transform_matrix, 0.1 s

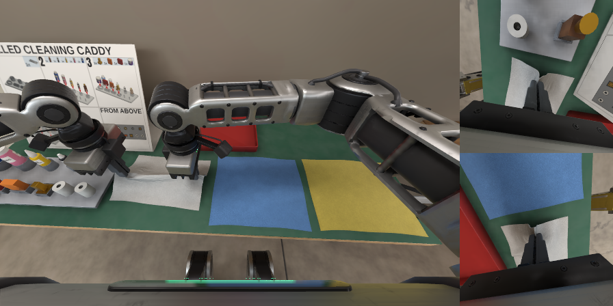R 325 94 53, 0 1 -100, -100 5 0, 2. L 335 286 52, 1 0 -100, 100 -6 1, 2. Base. Head 0 52. Camera 115 0 411, 62 0 -79, 0 -100 0
right matrix: -0.052 -0.999 0.004 0.325 -0.999 0.052 0.010 0.094 -0.011 -0.003 -1.000 0.053; gripper: 0.002
left matrix: 0.057 0.998 0.005 0.335 0.998 -0.057 -0.004 0.286 -0.003 0.005 -1.000 0.052; gripper: 0.002
base: 0.000 0.000 0.000
head: 0.000 0.907

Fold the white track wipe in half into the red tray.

right matrix: -0.053 -0.999 0.003 0.325 -0.999 0.053 0.003 0.092 -0.003 -0.003 -1.000 0.078; gripper: 0.000
left matrix: 0.056 0.998 0.004 0.335 0.998 -0.056 0.003 0.288 0.003 0.004 -1.000 0.077; gripper: 0.000
